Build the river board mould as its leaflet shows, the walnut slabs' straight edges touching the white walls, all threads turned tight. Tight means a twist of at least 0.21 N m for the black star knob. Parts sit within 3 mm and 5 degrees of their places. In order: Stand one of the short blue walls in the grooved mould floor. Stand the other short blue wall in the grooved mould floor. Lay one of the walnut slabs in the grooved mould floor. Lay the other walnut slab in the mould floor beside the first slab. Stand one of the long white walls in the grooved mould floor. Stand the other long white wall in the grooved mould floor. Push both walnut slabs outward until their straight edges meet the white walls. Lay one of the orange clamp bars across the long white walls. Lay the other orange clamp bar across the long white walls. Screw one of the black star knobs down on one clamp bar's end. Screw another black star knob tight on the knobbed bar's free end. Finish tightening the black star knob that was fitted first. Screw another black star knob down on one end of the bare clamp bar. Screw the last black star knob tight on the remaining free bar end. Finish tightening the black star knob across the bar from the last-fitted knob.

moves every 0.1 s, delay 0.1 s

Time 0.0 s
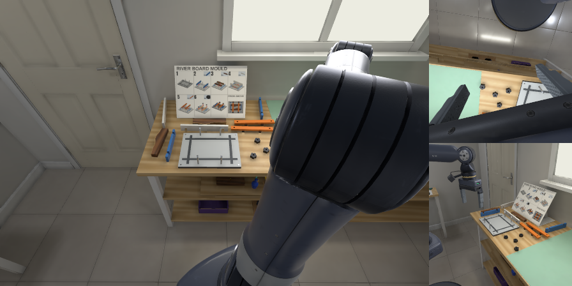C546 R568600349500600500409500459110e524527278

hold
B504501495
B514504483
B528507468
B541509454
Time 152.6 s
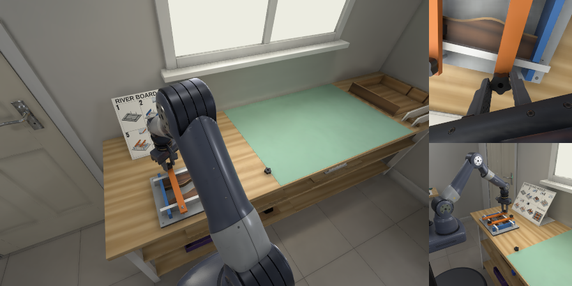C546 R451669381499600501419500441031e486555327

R502500499499552500500
R502500499499553501500
R501500499499552501500
R501500499499553501500
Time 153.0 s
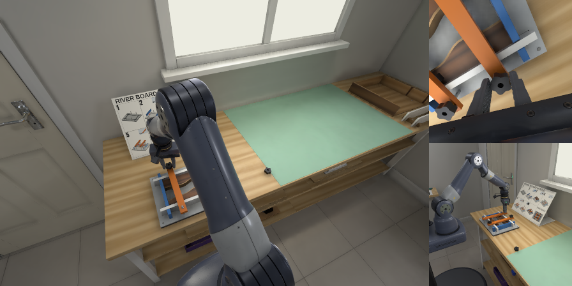C546 R451669381500600501401499515031e486555327

R501500499499553501500
R501500499500553500500
R502500500500553500500
R501500500500553500500
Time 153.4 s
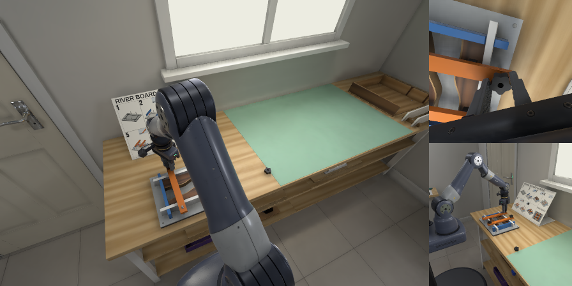C546 R451669381500600501433499574031e485555327

R501500500500553500500
R501500500500552500500
R501500500500553500500
R501500500500551500500
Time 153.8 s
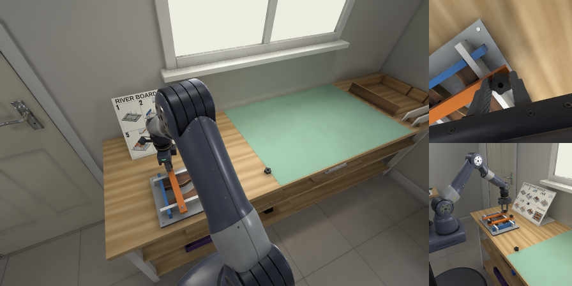C546 R451669381500600501516499599031e485555327

R501500500500545500500
R501500500500538500500
R501500500500523500500
hold
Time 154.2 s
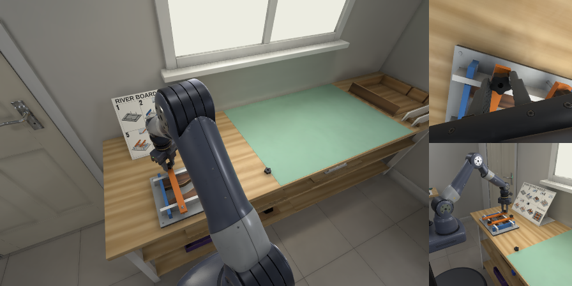C546 R451669381501600501563499577031e485555327

hold
hold
R501500499500500501510
R501500499500500501508
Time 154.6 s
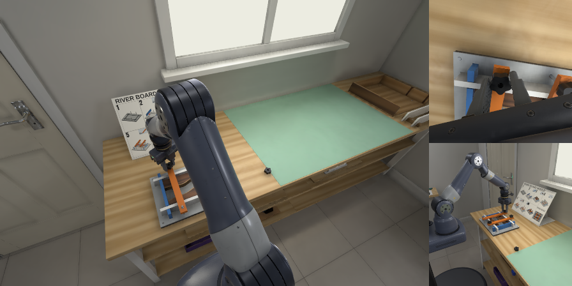C546 R451669381501600501565499576032e485555327

hold
hold
R501499500500491500500
R501499500500476500500
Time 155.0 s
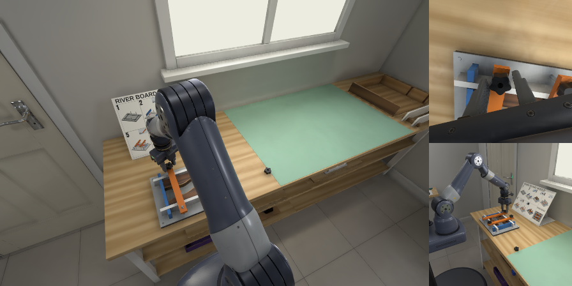C546 R451669381500600501558499582039e485555327

R501499500500462500500
R501499499500452500500
R501499499500448500500
R501499499501447500500
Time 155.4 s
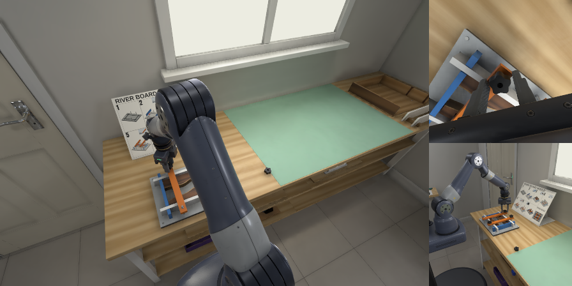C546 R451669381500600501490499600039e485555327

R501499500501446500500
R501499499500445500500
R501499499500446500500
R501499500500446500500
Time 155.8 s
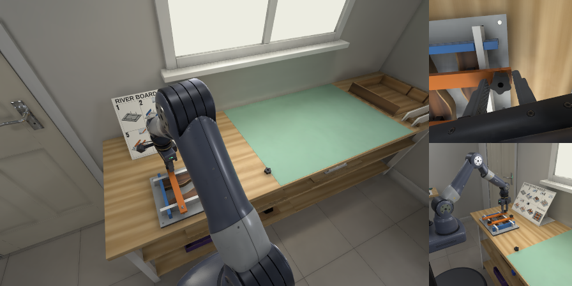C546 R451669381500600501427499569039e486555327

R501499500500446500500
R501499499500446500500
R501499499500446500500
R501499499500446500500
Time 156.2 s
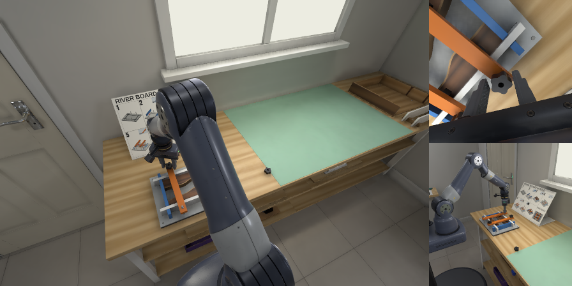C546 R451669381499600500401500485039e486555327

R501499500500446500500
R501499500500446500500
R501500499500446500500
R501500499500446501500
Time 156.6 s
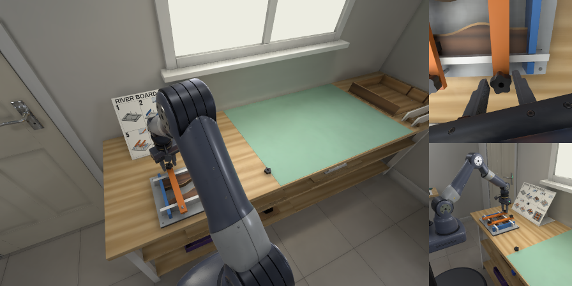C546 R451669381500600499443499418039e486555327

R501499499500447501500
R501499500501447500500
R500499500501446500500
R500499500501445500500
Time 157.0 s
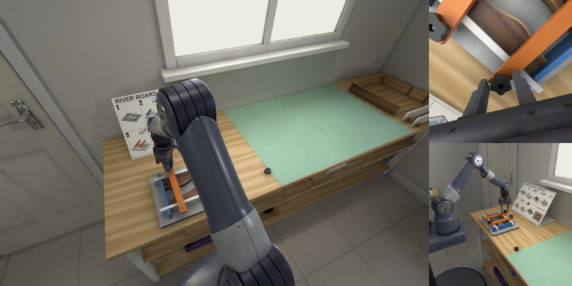C546 R451669381500600499510499400039e486555327

R501499499500446500500
R501499499500446500500
R501500500500450500500
R501500500501455500500
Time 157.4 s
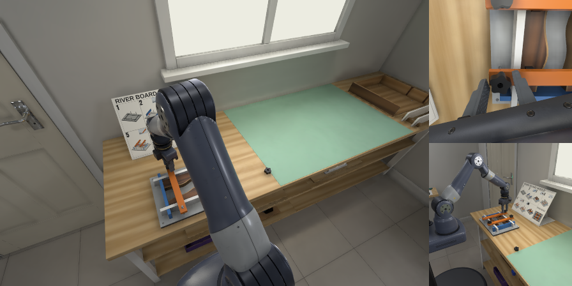C546 R451669381501600499582499443039e485555327

R501499499501468500500
R501499499500486500500
hold
R501499500500500501500
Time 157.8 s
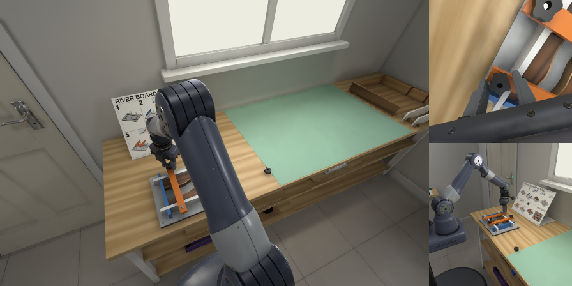C546 R451669381501600500592499461039e485555327

R501499499500500501461
R501499499500500500500
hold
hold
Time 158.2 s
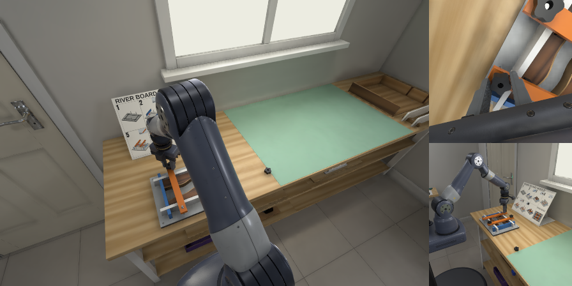C546 R451669381500600500592500461031e485555327

R502499499500509500500
R501499499500524500500
R501499499500538500500
R501499499500548500500
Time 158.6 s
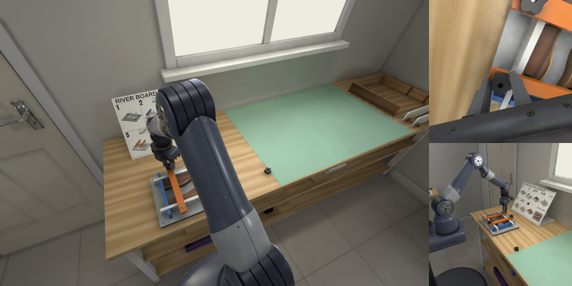C546 R451669381500600500575500434031e485555327

R501499499499553500500
R501499499499554500500
R501499499499554500500
R501499499499553500500
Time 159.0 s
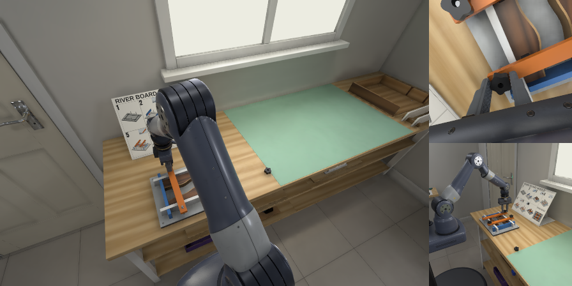C546 R451669381500600500505500400031e486555327

R501499499499553500500
R501499499499554500500
R501499500499554500500
R501499500499553500500
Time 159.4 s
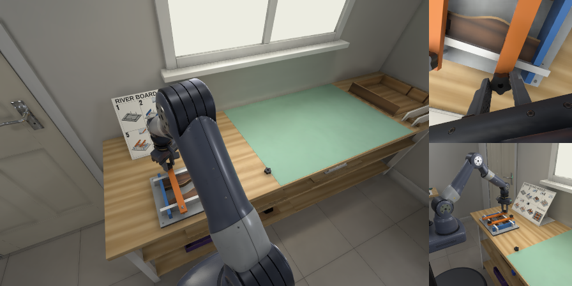C546 R451669381500600500432500427031e486555327

R501499500499555501500
R501499500500555501500
R501499500500554501500
R501499500500553501500
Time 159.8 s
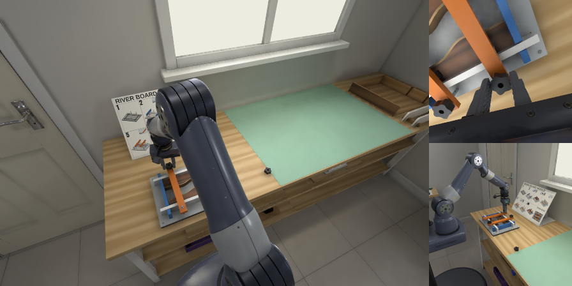C546 R451669381500600501400500510031e486555327

R501499500500554501500
R501499500500554501500
R502499500500554501500
R502499500500553501500
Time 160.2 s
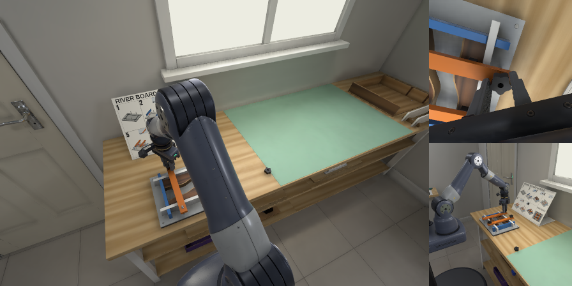C546 R451669381500600501438499579031e486555327

R502499500500554500500
R502499500500554500500
R502499500500555500500
R502499500500553500500
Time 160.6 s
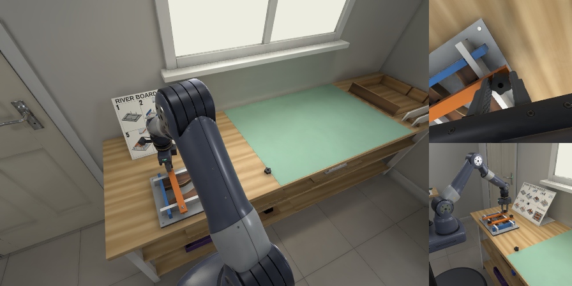C546 R451669381500600501504499600031e485555327

R502499500500551500500
R502499499500544500500
R502499499500532500500
R502499499500515500500
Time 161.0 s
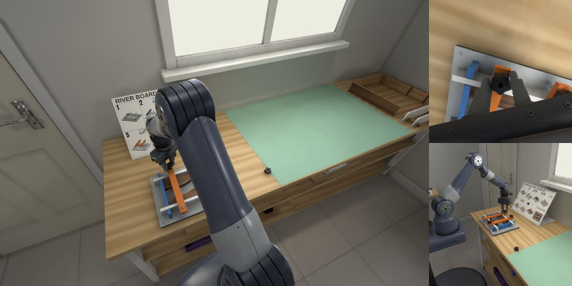C546 R451669381501600501565499576031e485555327

hold
hold
R502499499500500500510
R502499499500500500508
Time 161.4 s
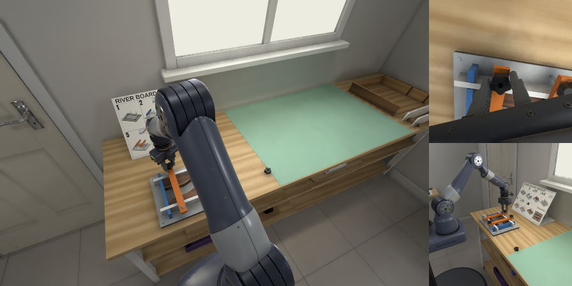C546 R451669381501600501566499575032e485555327

hold
hold
R501499500500497500500
R501499500500483500500
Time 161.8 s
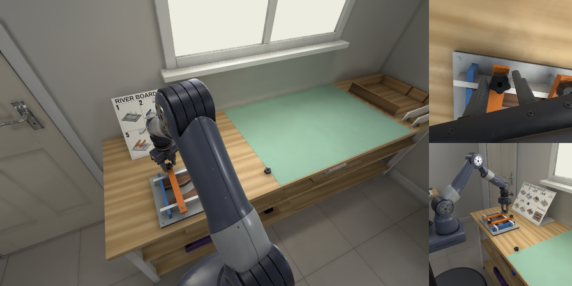C546 R451669381501600501562499578039e485555327

R501500499500468500500
R500500499500456500500
R500499500500449500500
R501499500500447501500
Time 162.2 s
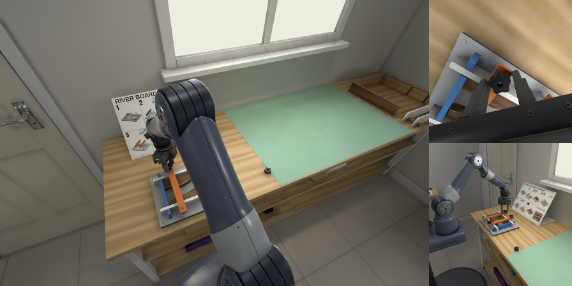C546 R451669381501600501510499600039e485555327

R501499499500446501500
R501499499500446500500
R501499499501446500500
R501500500501446500500
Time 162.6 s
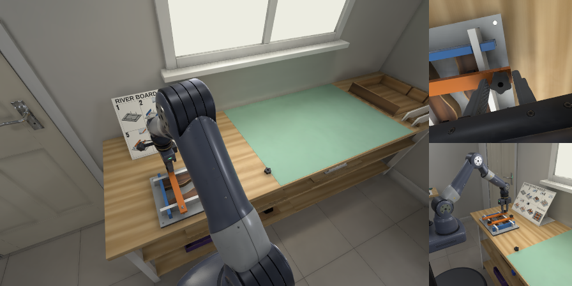C546 R451669381500600501434499576039e486555327

R501499500500446500500
R500499499500447500500
R501499499500446500500
R501499499500446500500
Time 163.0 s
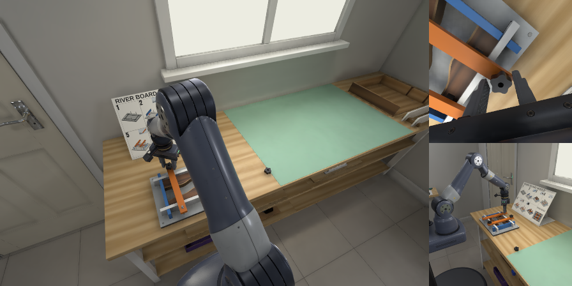C546 R451669381499600501400499505039e486555327

R501500500500446500500
R501500500500446500500
R501499499500446500500
R501499499501446500500
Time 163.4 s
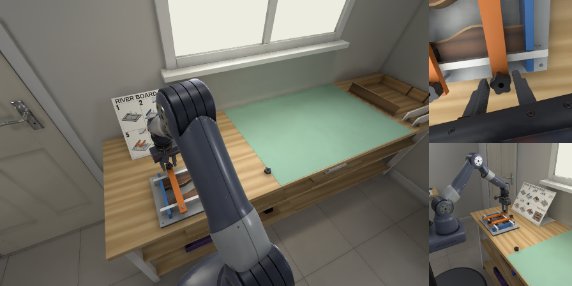C546 R451670381499600500428499431039e486555327

R501499499501446500500
R501499500500445500500
R501499500500446500500
R501500499500447500500
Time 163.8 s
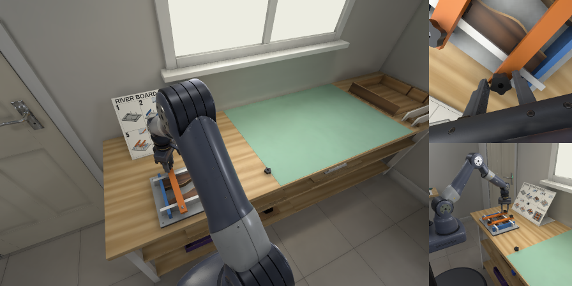C546 R451669381500600499510499400039e485555327

R501499499500446500500
R501499500500447500500
R501499500501448501500
R501500499500453501500
